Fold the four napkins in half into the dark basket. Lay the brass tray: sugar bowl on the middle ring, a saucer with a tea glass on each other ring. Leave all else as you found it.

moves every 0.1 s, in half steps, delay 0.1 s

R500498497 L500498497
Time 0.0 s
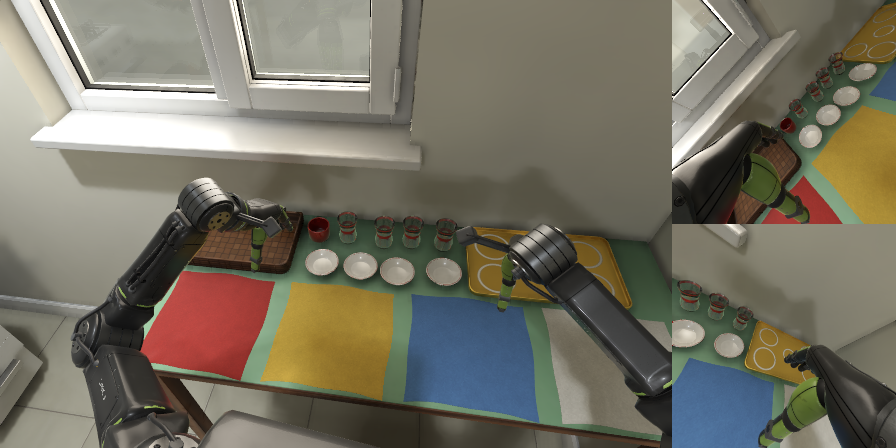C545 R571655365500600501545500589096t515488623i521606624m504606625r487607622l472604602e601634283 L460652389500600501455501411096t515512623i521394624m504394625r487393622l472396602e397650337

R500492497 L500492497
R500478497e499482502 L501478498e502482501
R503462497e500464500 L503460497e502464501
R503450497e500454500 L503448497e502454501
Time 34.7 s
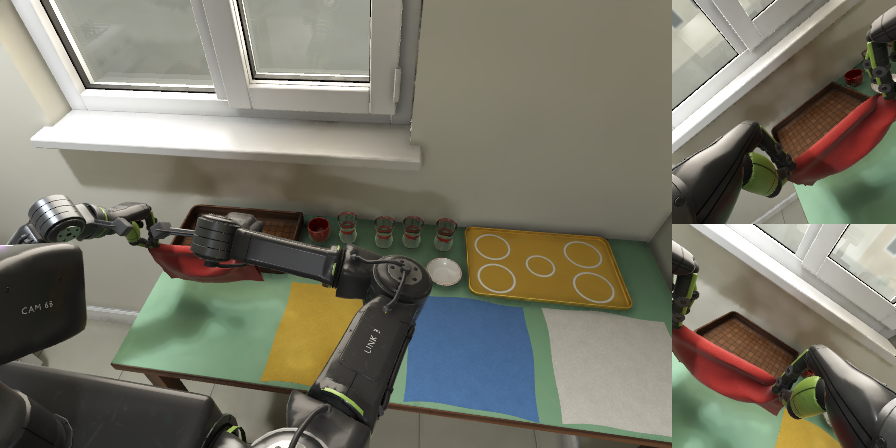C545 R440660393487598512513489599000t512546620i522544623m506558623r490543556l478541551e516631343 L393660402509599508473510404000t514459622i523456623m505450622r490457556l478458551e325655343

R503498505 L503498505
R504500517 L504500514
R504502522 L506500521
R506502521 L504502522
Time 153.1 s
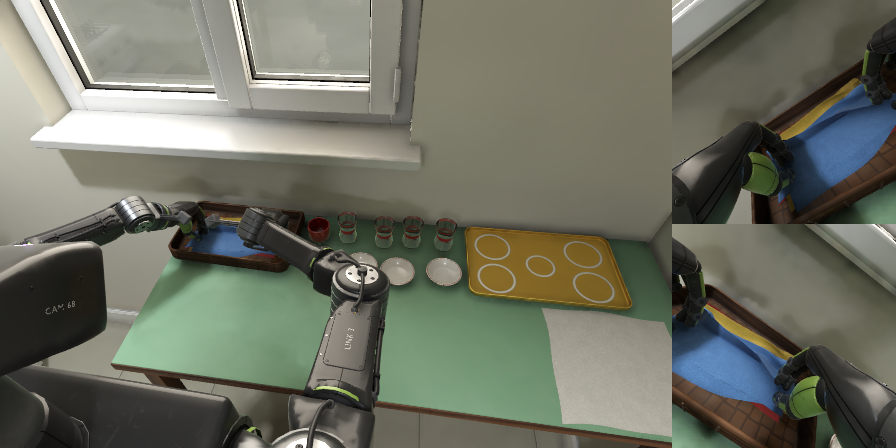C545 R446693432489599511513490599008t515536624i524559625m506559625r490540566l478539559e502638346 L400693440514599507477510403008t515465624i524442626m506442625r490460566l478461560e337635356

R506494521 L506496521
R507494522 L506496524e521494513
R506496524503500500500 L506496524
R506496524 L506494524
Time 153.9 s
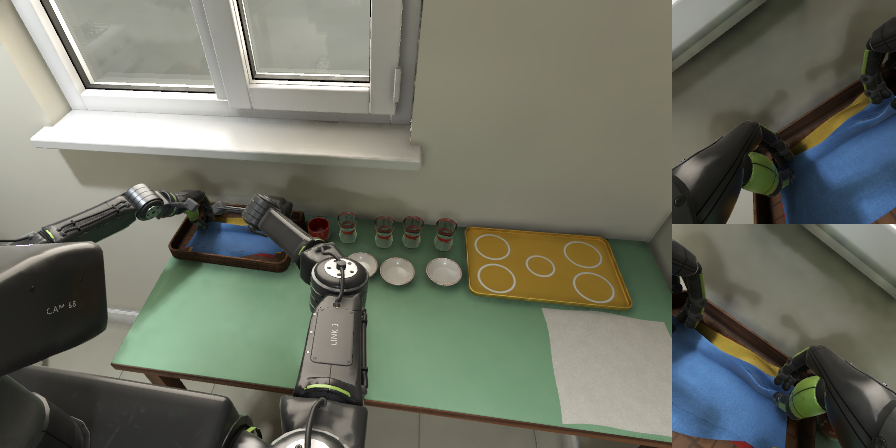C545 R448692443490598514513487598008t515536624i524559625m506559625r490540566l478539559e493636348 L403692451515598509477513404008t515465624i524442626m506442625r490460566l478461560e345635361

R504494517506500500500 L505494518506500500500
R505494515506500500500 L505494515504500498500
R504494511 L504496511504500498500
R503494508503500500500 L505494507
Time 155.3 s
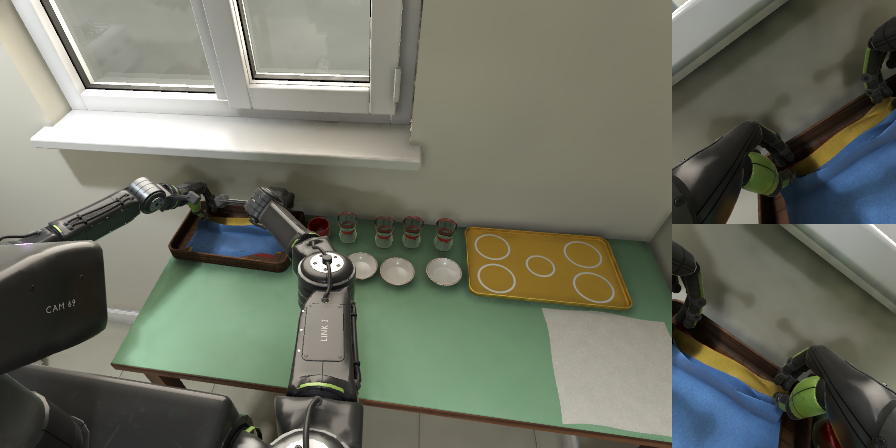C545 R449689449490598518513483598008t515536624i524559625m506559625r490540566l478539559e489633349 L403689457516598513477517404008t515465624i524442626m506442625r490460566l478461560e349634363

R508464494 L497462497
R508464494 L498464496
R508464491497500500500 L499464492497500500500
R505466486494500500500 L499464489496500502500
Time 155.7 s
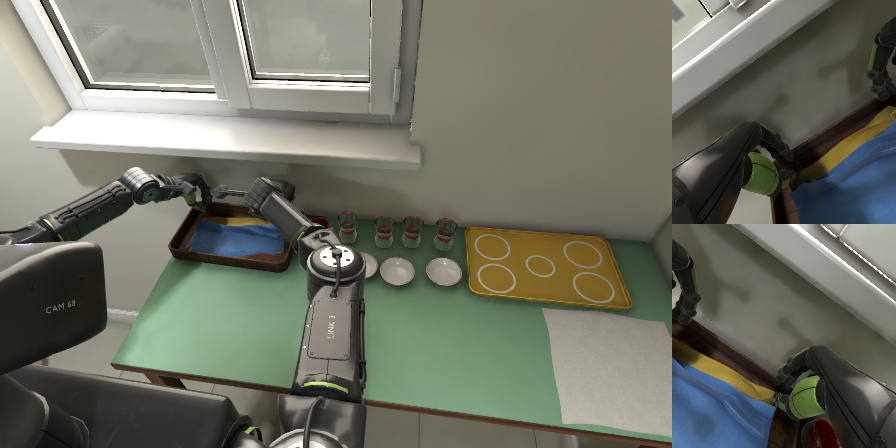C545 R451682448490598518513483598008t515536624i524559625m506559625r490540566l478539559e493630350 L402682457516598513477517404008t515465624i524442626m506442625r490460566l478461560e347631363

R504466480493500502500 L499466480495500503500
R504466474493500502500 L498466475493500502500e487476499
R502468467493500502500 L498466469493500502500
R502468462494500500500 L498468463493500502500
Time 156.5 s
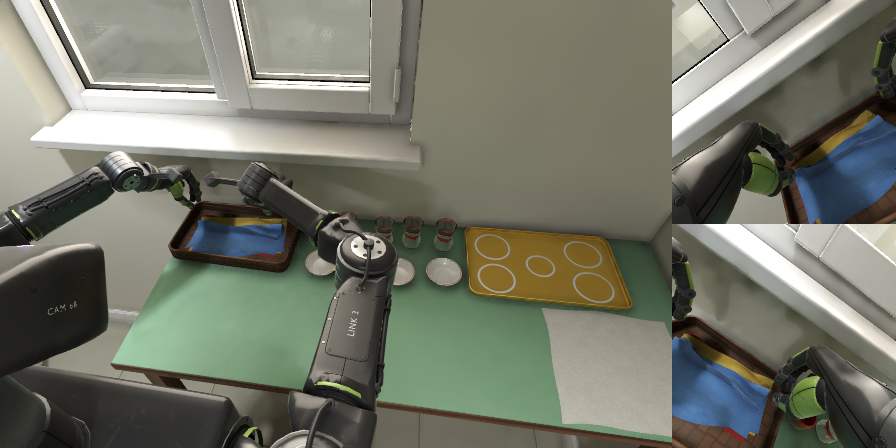C545 R450669435489599510513492599008t515536624i524559625m506559625r490540566l478539559e505623349 L401669445514599505477508403008t515465624i524442626m506442625r490460566l478461560e338624360

R496486454494500500500 L501484453
R496488456494500500500 L500486455496500502500
R496490462494500500500 L500490460496500502500
R496494468 L502492467
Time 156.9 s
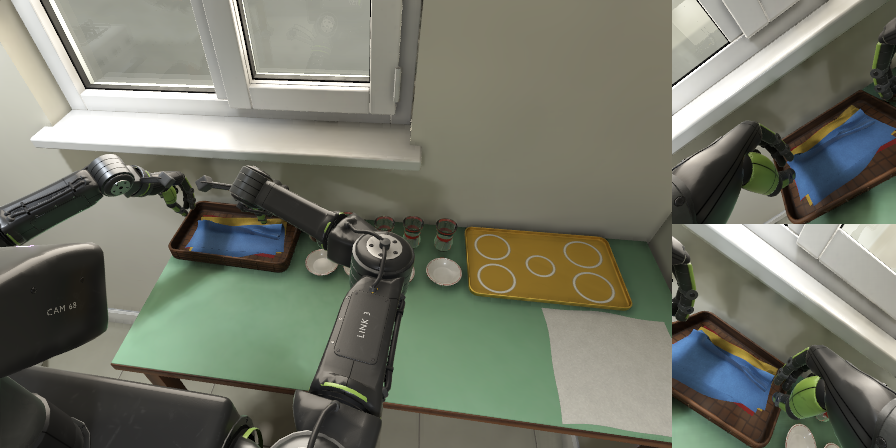C545 R449666425489599506513496599008t515536624i524559625m506559625r490540566l478539559e510622348 L400666435513599502477505403008t515465624i524442626m506442625r490460566l478461560e332622357

R499496480 L502496480497500500500
L502498491
hold
hold
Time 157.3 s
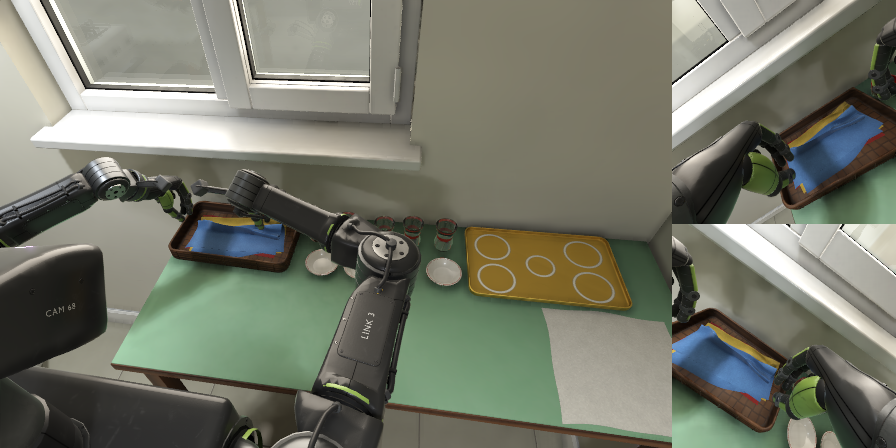C545 R449665421489599505513497599008t515536624i524559625m506559625r490540566l478539559e512621347 L400665430513599500477503403008t515465624i524442626m506442625r490460566l478461560e330622355

hold
hold
B500496500
B500486500
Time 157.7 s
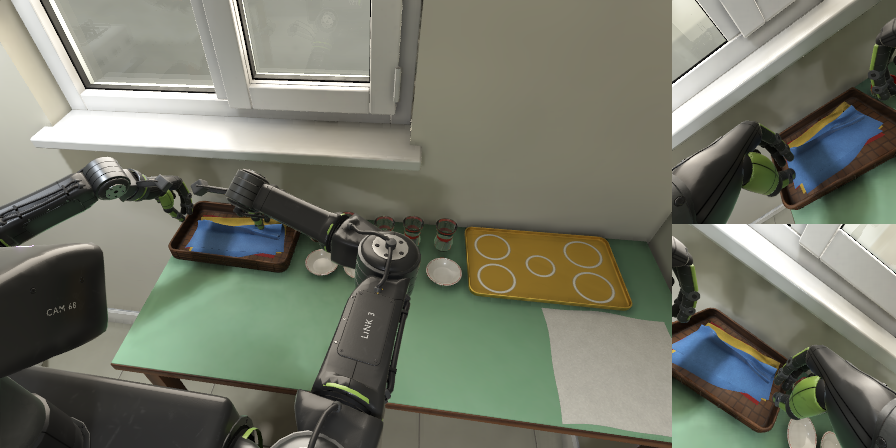C545 R449665421489599504513497599008t515536624i524559625m506559625r490540566l478539559e512621347 L400665430513599500477503403008t515465624i524442626m506442625r490460566l478461560e331622355

B501472500
B501458500
B501448500
B501442500
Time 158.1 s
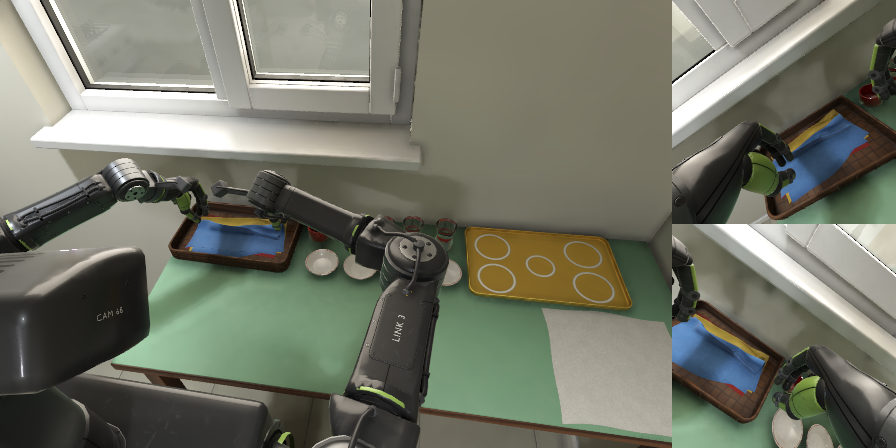C545 R462665419489599504513497599008t515536624i524559625m506559625r490540566l478539559e524621345 L413666428513599500477503403008t515465624i524442626m506442625r490460566l478461560e342622354

B501441500
B501445500
R493498499500500500500 B501453501
B501464500
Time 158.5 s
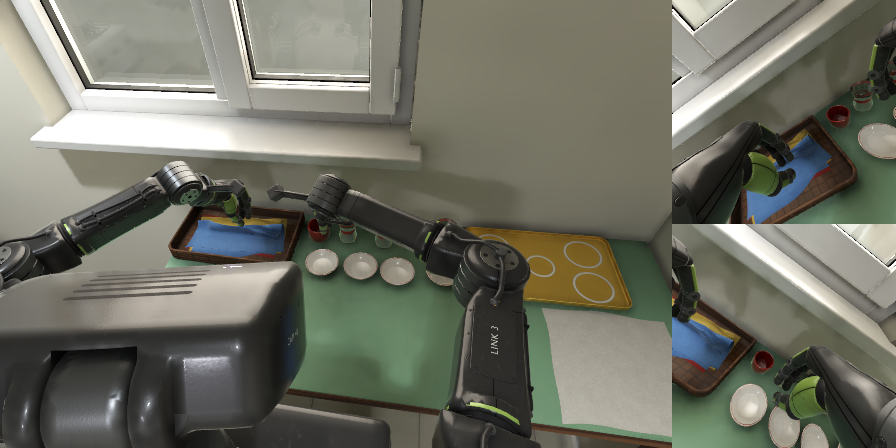C545 R488665415488599504513497599008t515536624i524559625m506559625r490540566l478539559e548621341 L439665424512599500477503403008t515465624i524442626m506442625r490460566l478461560e366622349

B500477500
hold
hold
hold
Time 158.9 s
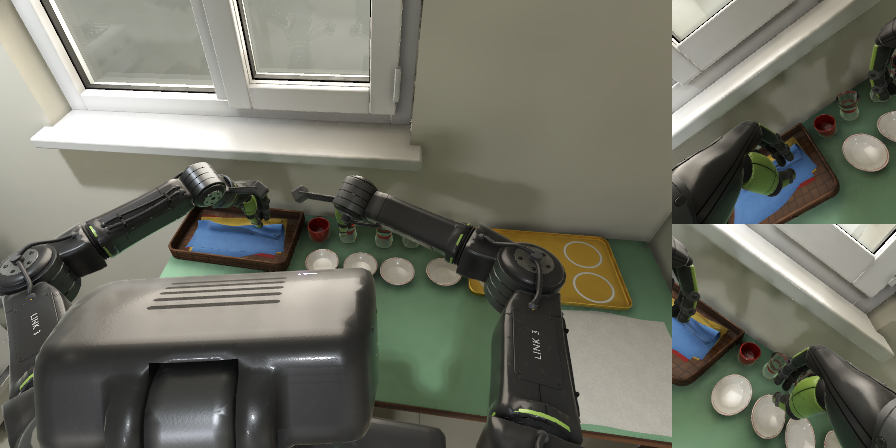C545 R496665413488599504513497599008t515536624i524559625m506559625r490540566l478539559e558621340 L447665422512599500477503403008t515465624i524442626m506442625r490460566l478461560e377622347

hold
R508498497
hold
hold
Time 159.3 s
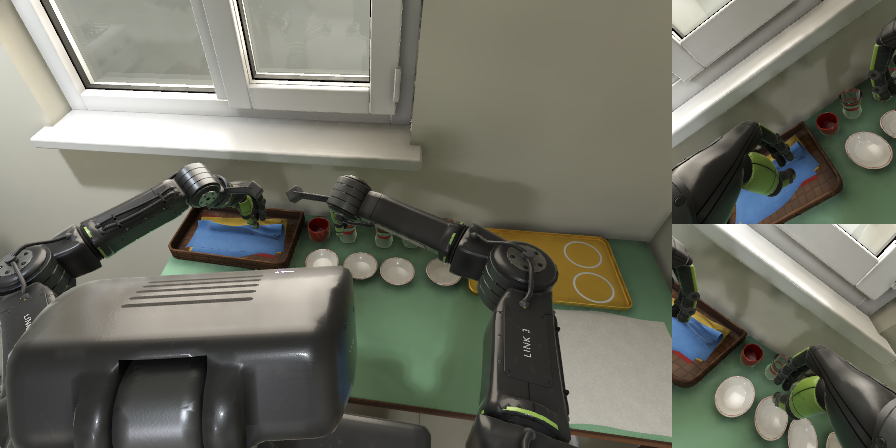C545 R494665414488599504513497599008t515536624i524559625m506559625r490540566l478539559e558621340 L446665423513599500477503403008t515465624i524442626m506442625r490460566l478461560e376622348

hold
hold
hold
R518498486500502500500t500493500i500506500m500506500 L505498494t500507500i500493500m500493500
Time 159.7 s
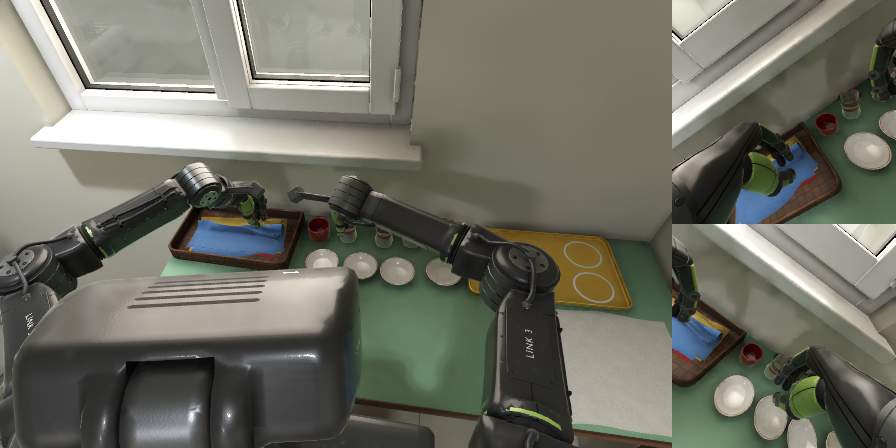C545 R494665414488599504513497599008t515536624i524559625m506559625r490540566l478539559e558621340 L446665423513599500477503403008t515465624i524442626m506442625r490460566l478461560e377622347

R535498475500504500500t500481500i500518500m500517500 L508496491t500519500i500485500m500483500
R546498469500504500500t500470500i500526500m500527500 L511496488t500527500i500477500m500478500
R550498464498506499500t500464500i500534501m500531501 L509498487i500480500m500480500
R555500458498506499500t500471499i499526500m500527500 L509500484i500486500m500487500
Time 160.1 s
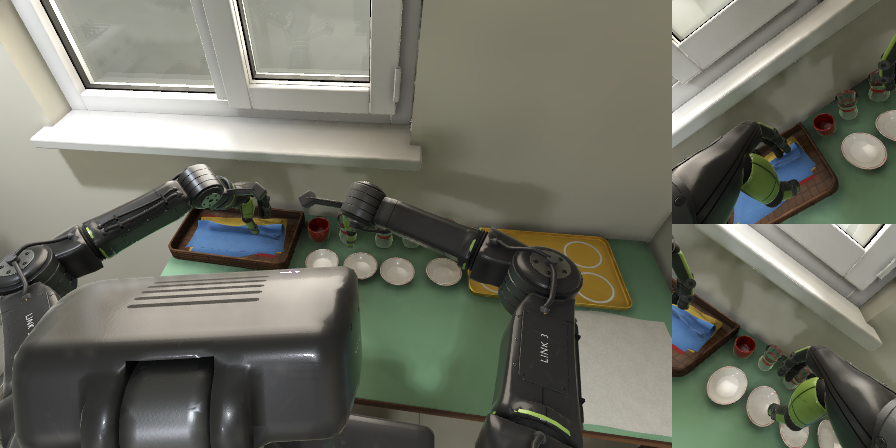C545 R502665409489599505516497599052t515513625i524580626m506580626r490540566l478539559e565621337 L448665421513599500477503403048t515486625i524423626m507423625r490460566l478461560e377622347

R561500455500506497500m500519499 L510500482
R566502452498508499500i500506499 L514500481
R570502450498508499500 L516500479
R576504450497508497500m500501500 L518500476
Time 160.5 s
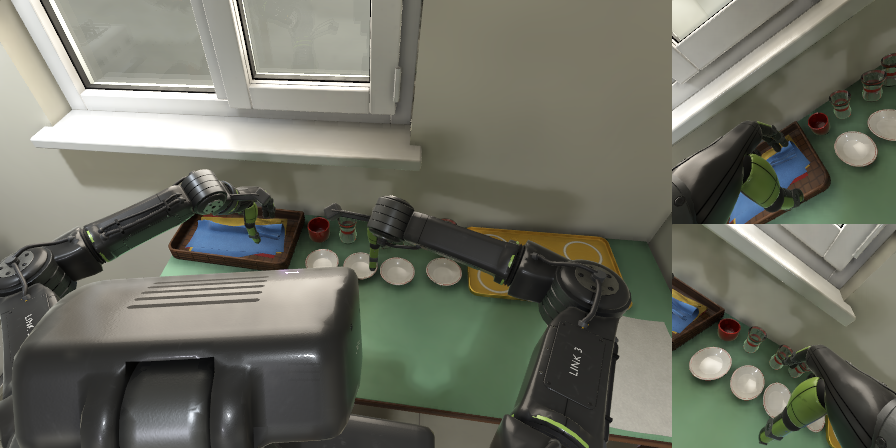C545 R515666399490599505521497598096t515490624i523601626m506603625r490540566l478539559e577621330 L450666417513599500477503403064t515493624i524414626m507414625r490460566l478461560e376622347

R579506447497508497500 L518502473
R581506444498510499500i500501500 L519504472
R584506444498510499500 L519504472
R586508445497510497500 L522502469
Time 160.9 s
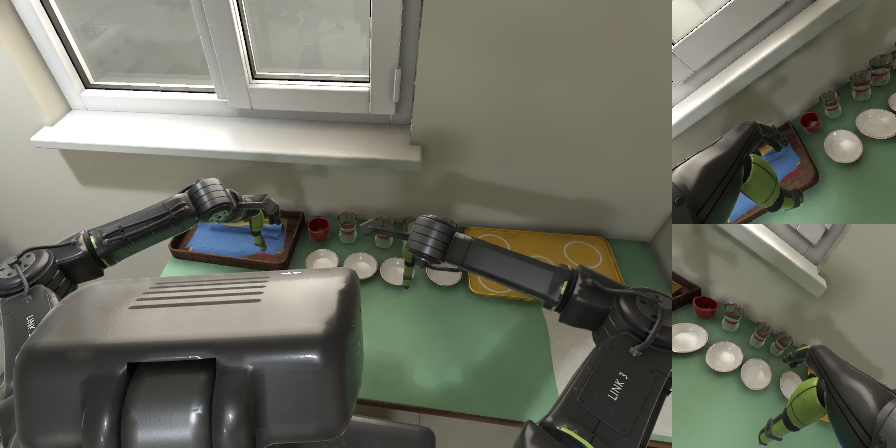C545 R533668387492600505528498596096t515490624i524604625m506604625r490540566l478539559e591621318 L454667412512599500477503403064t515493624i524413626m507414625r490460566l478461560e376623347

R586510445498510496500 L522502466
R586512445498510496500 L522504466
R586512448497510497500 L525506466
R587512449497510497500 L525506463
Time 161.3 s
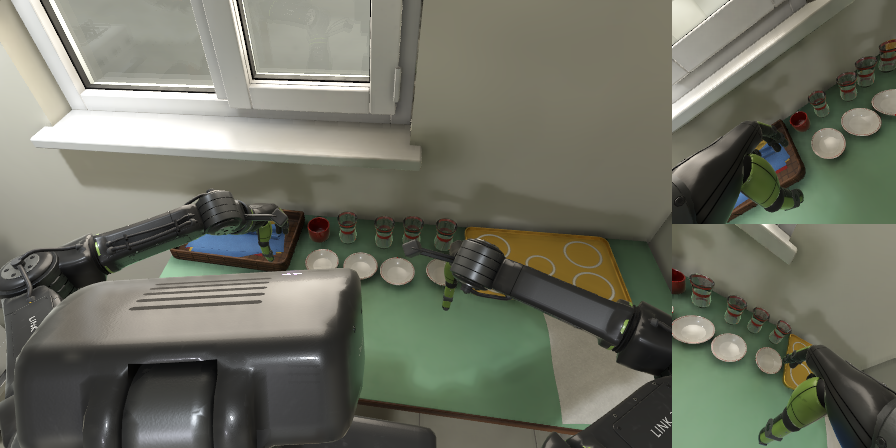C545 R552670375495600504535498594096t515490624i524604625m506604625r490540566l478539559e602621302 L458668405513599500477503403064t515493624i524413626m507414625r490460566l478461560e377624347

R587512449500510497500 L525506463500502500500
R585514449500510497500 L523506464
R582516452498508499500 L523506464e512502508
R579518458 L523506464e513498509
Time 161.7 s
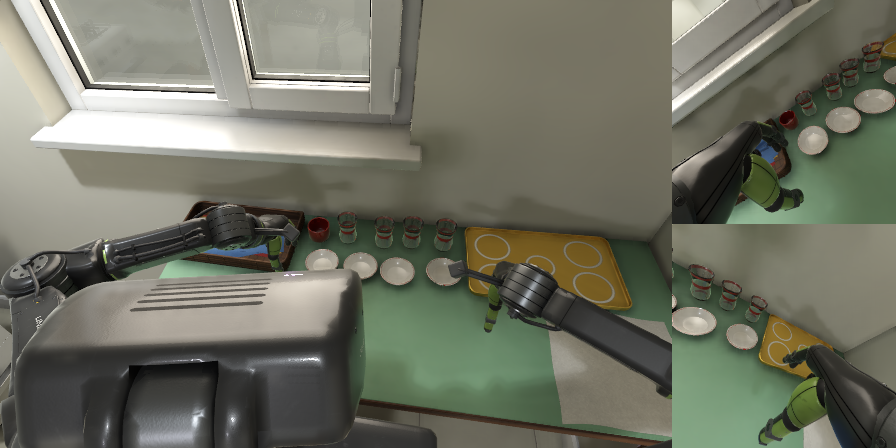C545 R571674365497600504542498591096t515490624i524604625m506604625r490540566l478539559e610620283 L464670397512599500476503403064t515493624i524413626m507414625r490460566l478461560e378626348

R577524458 L523506464
R573528460 L525508463
R568530462 L523510462
R563530465 L522508463
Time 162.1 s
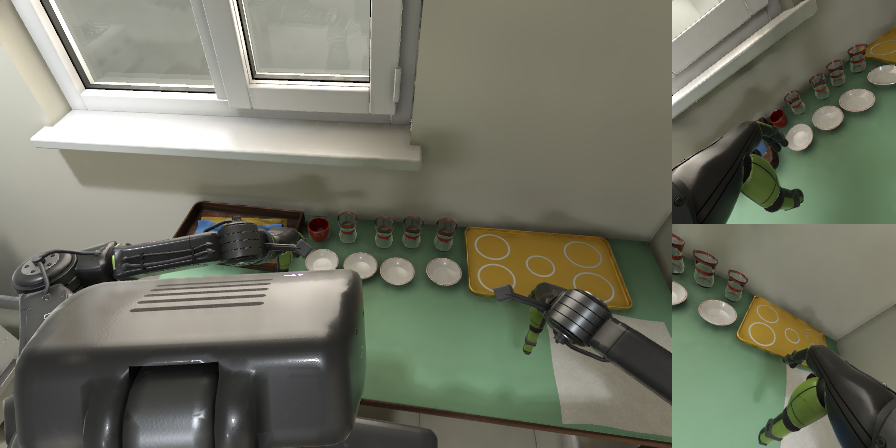C545 R588680356497600503543498590096t515490624i524604625m506604625r490540566l478539559e612618266 L470672390512599500476503403064t515493624i524413626m507414625r490460566l478461560e381626350

R559532466 L520508465
R552530471 L519508469
R547526474 L518508470
R538522478 L514506475
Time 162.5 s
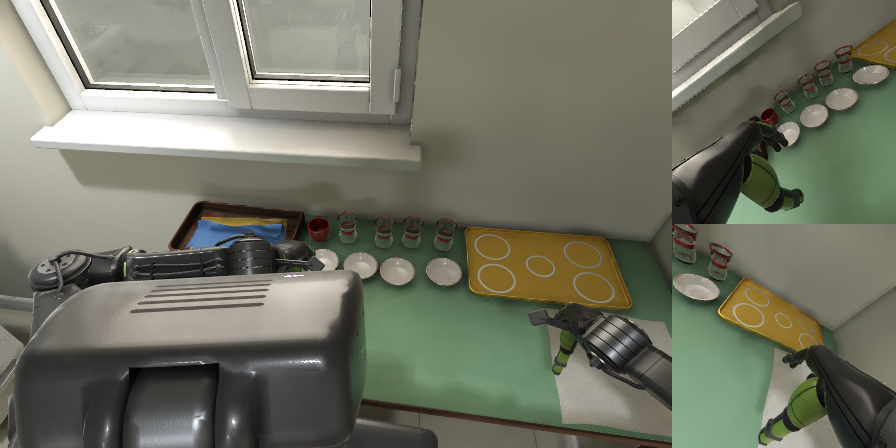C545 R600687349497600503543498590096t515490624i524604625m506604625r490540566l478539559e611616256 L474674383512599500476503403064t515493624i524413626m507414625r490460566l478461560e385629352

R530518481 L511504478
R518510489 L505502486
R504500495
hold
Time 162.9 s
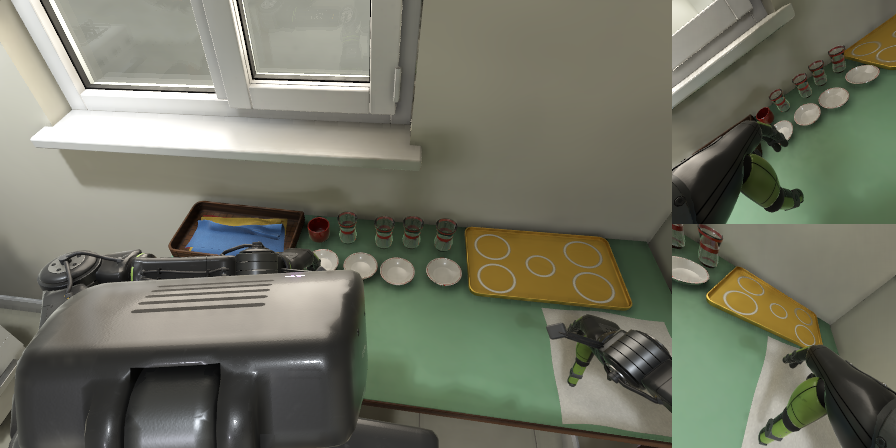C545 R606690346497600503543498590096t515490624i524604625m506604625r490540566l478539559e611615253 L477675379512599500476503403064t515493624i524413626m507414625r490460566l478461560e387631353

L497498500
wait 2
R497496500 L497498500
R494496500
hold
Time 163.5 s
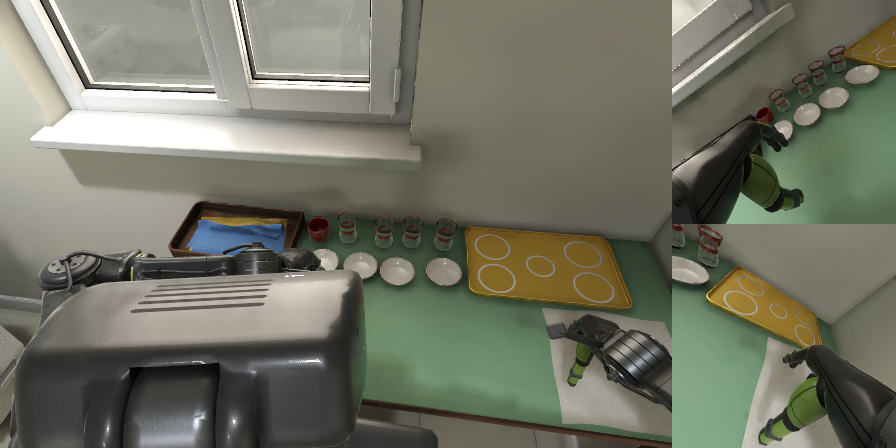C545 R606690346497600503543498590096t515490624i524604625m506604625r490540566l478539559e611615253 L477675379512599500476503403064t515493624i524413626m507414625r490460566l478461560e387631353

hold
hold
R498504499
R498512499
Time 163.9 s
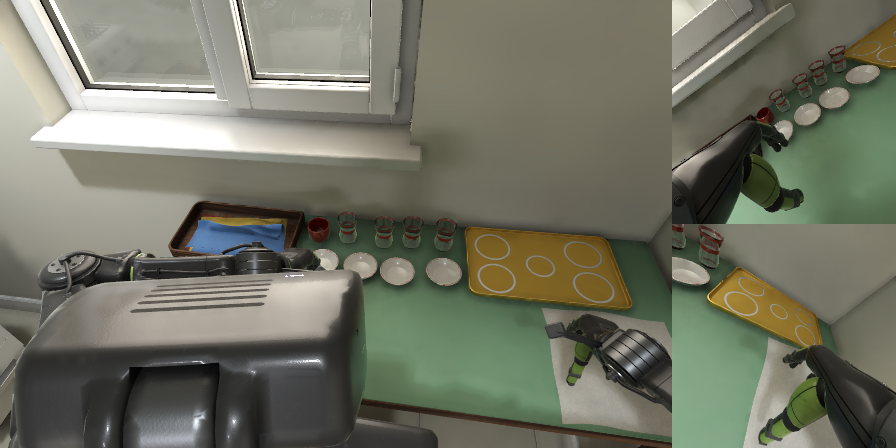C545 R606690347497600503543498590096t515490624i524604625m506604625r490540566l478539559e611615253 L476675379512599500476503403064t515493624i524413626m507414625r490460566l478461560e387631353

R498518499
R497522497
R497522497
R498522499
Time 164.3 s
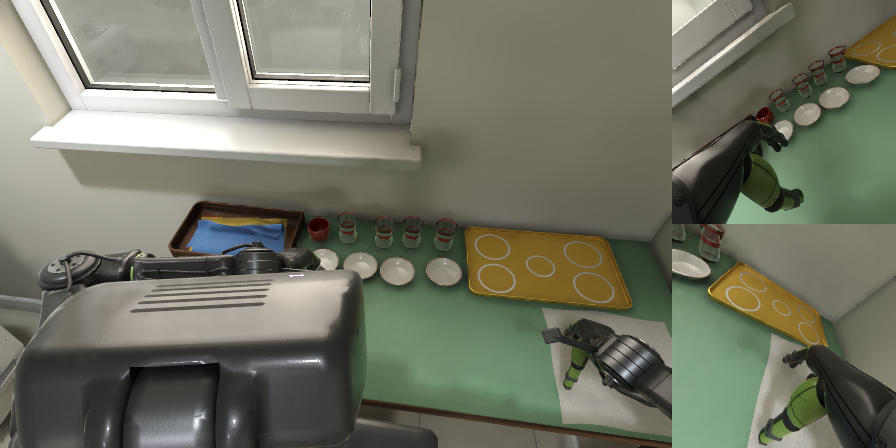C545 R605695347497600503543498590096t515490624i524604625m506604625r490540566l478539559e611616255 L477675379512599500476503403064t515493624i524413626m507414625r490460566l478461560e387631353

R498518499
R498514499
R498506499
hold
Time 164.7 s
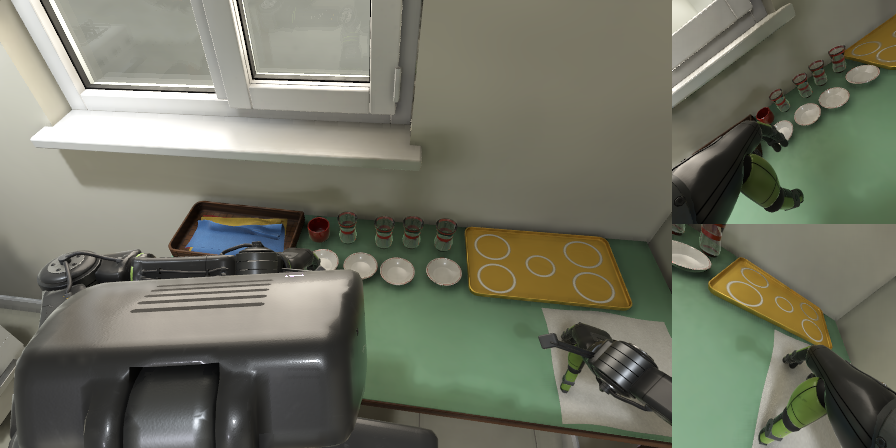C545 R606699347497600504543498590096t515490624i524604625m506603625r490540566l478539559e611617256 L476675379512599500476503403064t515493624i524413626m507414625r490460566l478461560e387631353

L497498500
hold
R497502497
R491502498
R484502500
R472502502
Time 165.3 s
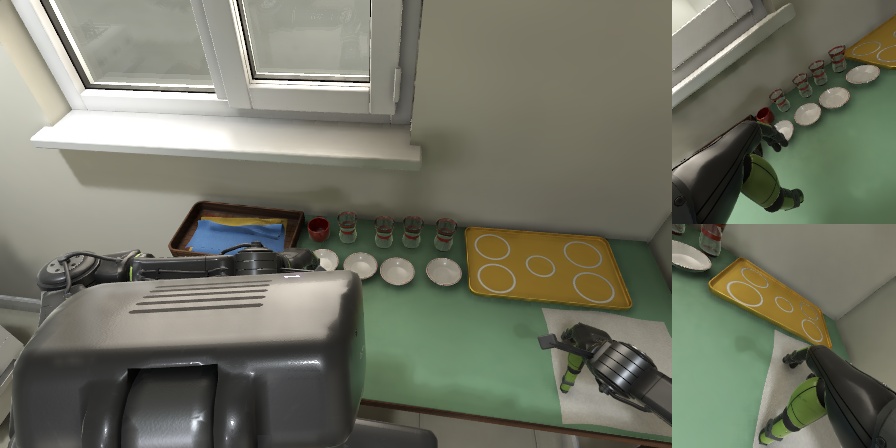C545 R605699347498600504543497590096t515490624i524604625m506604625r490540566l478539559e611617256 L476675379512599500476503403064t515493624i524413626m507414625r490460566l478461560e387630353

R463502502
R458502506m502499500
R452502506
R448500505m502497501
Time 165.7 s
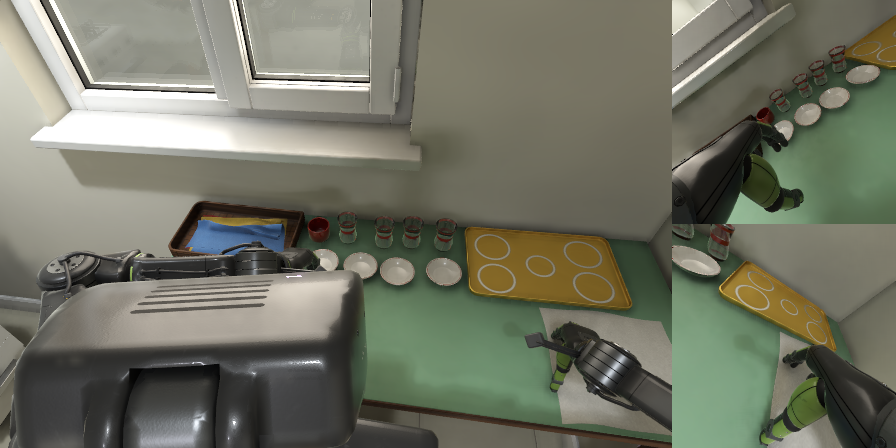C545 R600699348498600504543498590096t515490624i524604625m505606625r490540566l478539559e612618258 L476675379512599500476503403064t515493624i524413626m507414625r490460566l478461560e387630353

R444500506m502497501
R440500508m502496501
R437500508
R434500509m502496501e498512541
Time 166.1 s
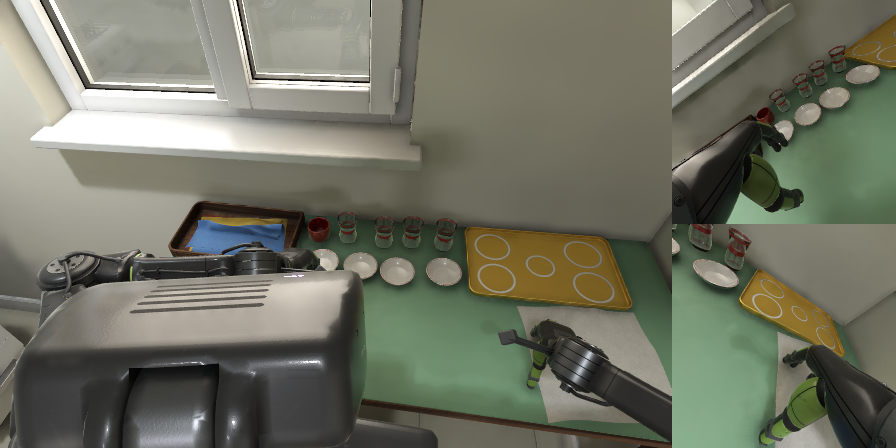C545 R589699350498600504544497590096t515490624i524604625m506606625r490540566l478539559e612621263 L476675379512599500476503403064t515493624i524413626m507414625r490460566l478461560e387630353

R432500507m502496501
R430500507
R430502507
R428500509
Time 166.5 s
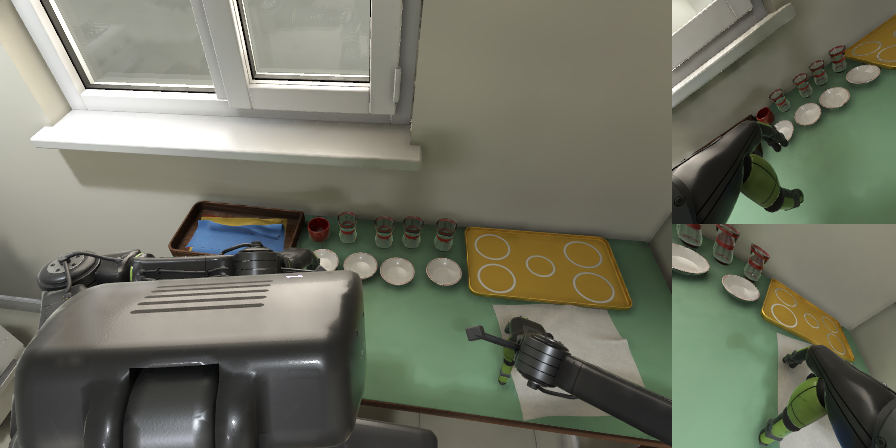C545 R576699352498600504544497590096t515490624i524604625m507604625r490540566l478539559e611624272 L476675379512599500476503403064t515493624i524413626m507414625r490460566l478461560e387631353

R428500509
R428500509
R431500509
R434500506
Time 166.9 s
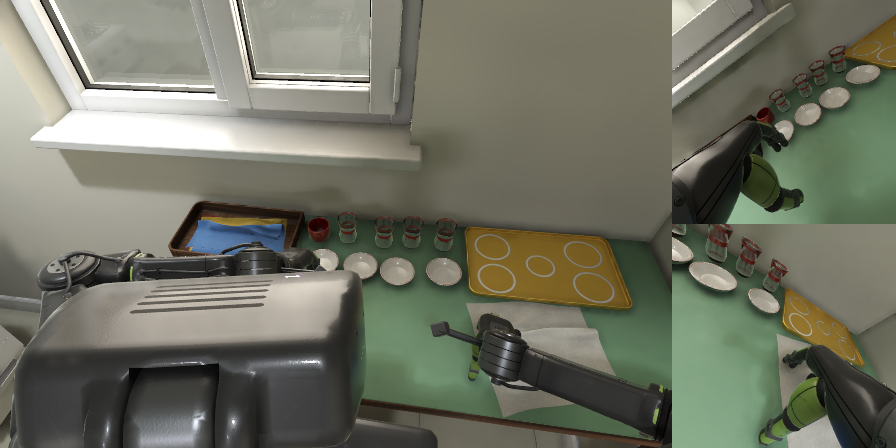C545 R561699354498600504544497590096t515490624i524604625m507604625r490540566l478539559e608629283 L476675379512599500476503403064t515493624i524413626m507414625r490460566l478461560e387631353

R437502506
R439500505498498499500m501498500
R442500505
R449500506
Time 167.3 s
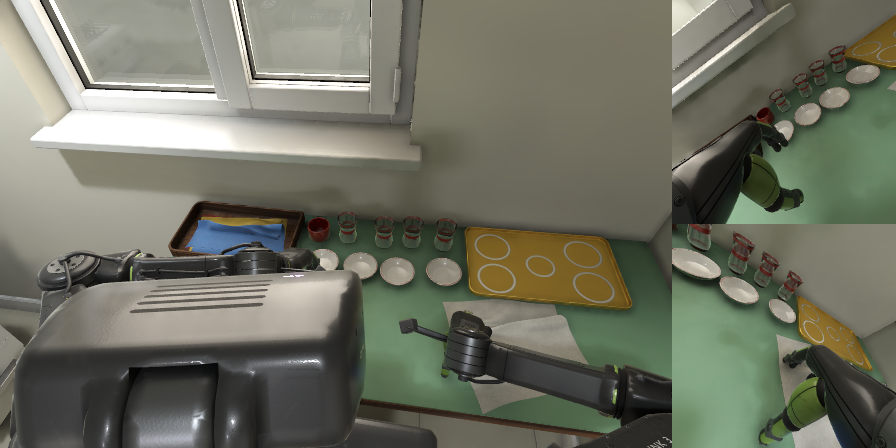C545 R549699356498600504544497590096t515490624i524604625m507603625r490540566l478539559e603635294 L476675379512599500476503403064t515493624i524413626m507414625r490460566l478461560e387631353

R455500506m500498500
R459500504m500499500
R465500504
R472500502
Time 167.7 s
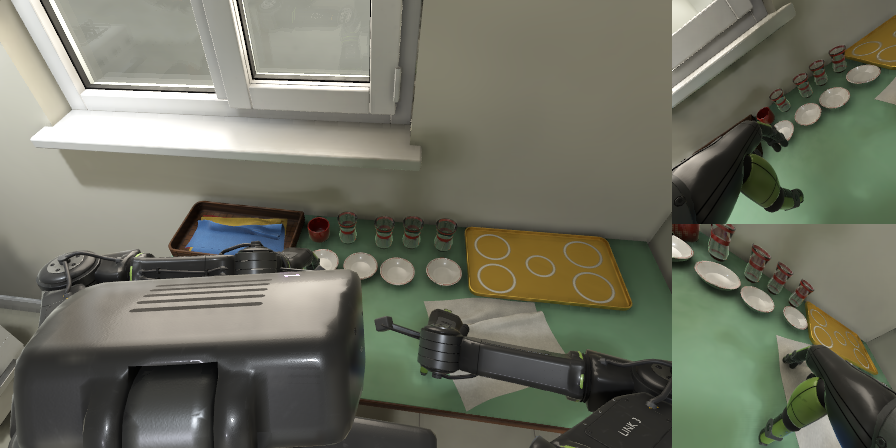C545 R539699358498600504543497590096t515490624i524604625m506603625r490540566l478539559e598638303 L476675379512599500476503403064t515493624i524413626m507414625r490460566l478461560e387631353

R479500500m501499501
R487500499
Re498496506
hold
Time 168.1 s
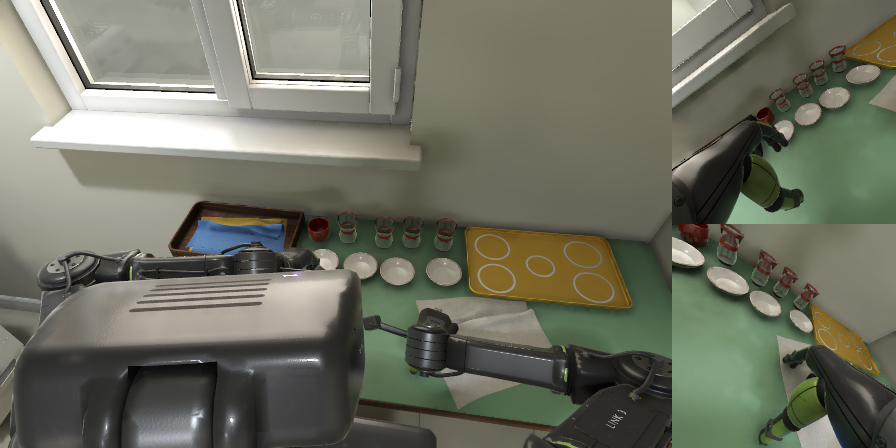C545 R535699358498600504543497590096t515490624i524604625m506604625r490540566l478539559e595640306 L476675379512599500476503403064t515493624i524413626m507414625r490460566l478461560e387631353

R498500499
R498496499t500508500i500495500m501494500
R501480498t500514501i500489501m501488500
R504462498t500513500i500489500m500489500
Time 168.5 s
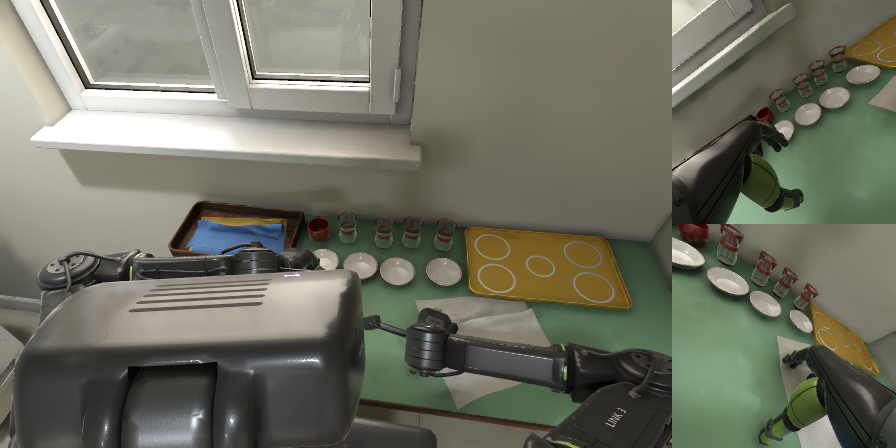C545 R535699358498600504543498590095t515492624i524602625m506602626r490540566l478539559e595639307 L476675379512599500476503403064t515493624i524413626m507414625r490460566l478461560e387630353

R508450499t500512500i500489500m500488500
R513448498t500511500i500490500m500488500
R521462497500494500500t500511500i500489500m500488500 L500498497
R528480498500488500500t500510500i500490500m500489500
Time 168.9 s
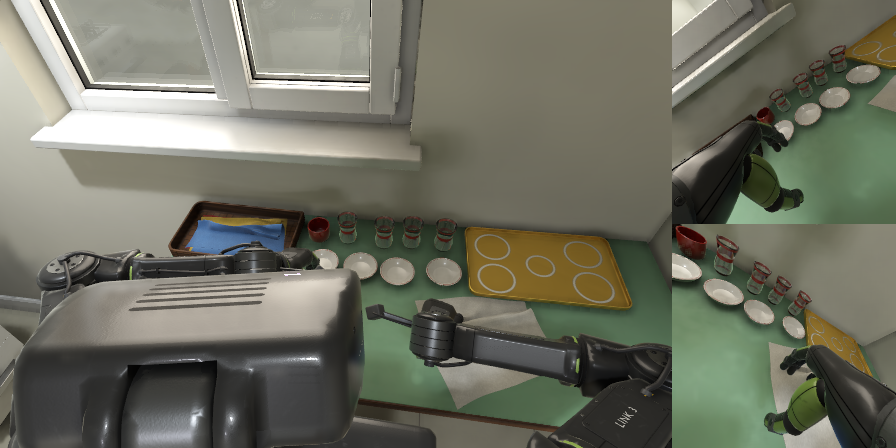C545 R536690358498600503543498590063t515509624i524587626m507586626r490540566l478539559e597635306 L476675379512599500476503403064t515493624i524413626m507414625r490460566l478461560e387630353

R542492494499484502500t500502500i500495500m500495500
R556494494499482502500t500502500i500495500m500496500
R573496490500480500500t500499500i500498500
R584496489502478501500t500507499i500495499m500495499r500500499l501500499
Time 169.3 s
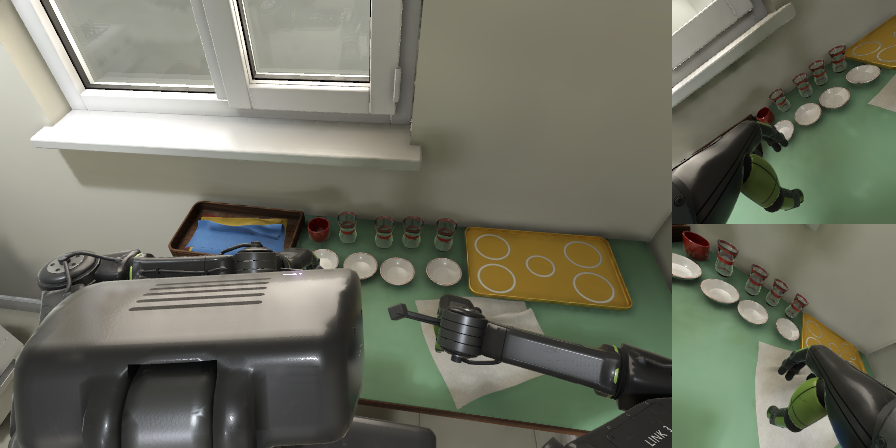C545 R545687358497600502533499595046t515516625i524578626m507577626r490540566l478539559e605629295 L476675379512599500476503403064t515493624i524413626m507414625r490460566l478461560e387631353

R593496488502478501500t500502500i500497500m500498500r500501500l501500500
R596496488500478500500t500508499i500495499m500497499r500500499l500500499
R594498490500478500500t500499500i500501500m500502500r500500501l500500501
R587496492502480501500
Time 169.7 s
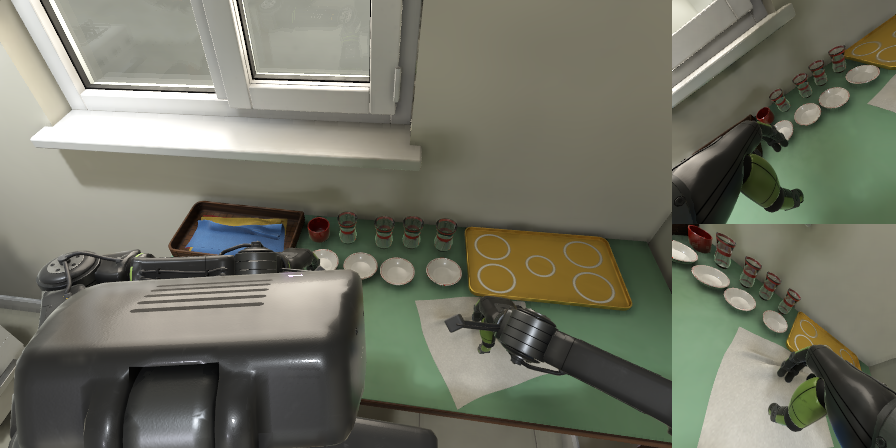C545 R565687355497600502516498599038t515520624i524573625m506573625r490540566l479539559e611622273 L476675379512599500476503403064t515493624i524413626m507414625r490460566l478461560e387631353

R579496495502482501500
R569498497501482498500
R558508498500484497500
R548518500500486500500
